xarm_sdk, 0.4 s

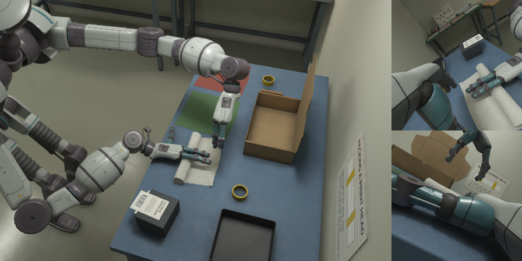R 814 -9 799, 55 7 -83, 83 -3 55, 119, tips 154 1 39, 38 177 119, 6 189 126. L 934 55 983, 0 -1 -100, -6 100 -1, 109, tips 21 7 153, 30 -123 155, 6 -123 155. Base. Camera 1096 -807 1939, -20 65 -74, 96 29 0
right.set_servo_cartesian([814.3, -8.7, 799.1, 146.4, -4.3, 90.6])
right.set_gripper_position(850)
right.move_thumb(154.0, 1.2, 38.8)
right.move_index(37.7, 177.4, 119.1)
right.move_middle(6.0, 189.5, 125.5)
left.set_servo_cartesian([933.8, 55.0, 982.5, -179.4, 0.0, -176.4])
left.set_gripper_position(781)
left.move_thumb(20.8, 6.8, 153.0)
left.move_index(29.7, -123.0, 154.8)
left.move_middle(5.8, -122.8, 154.6)
base.move(0.0, 0.0, 0.0)

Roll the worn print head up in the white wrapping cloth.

right.set_servo_cartesian([825.5, -9.0, 798.3, 146.4, -4.3, 90.6])
right.move_thumb(154.4, 1.3, 38.0)
right.move_index(37.3, 176.5, 120.3)
left.set_servo_cartesian([934.4, 54.9, 982.4, -179.4, 0.0, -176.4])
left.move_thumb(20.9, 6.8, 153.1)
left.move_index(29.6, -122.7, 154.7)
left.move_middle(5.9, -122.7, 154.6)
base.move(0.1, 0.1, 0.0)
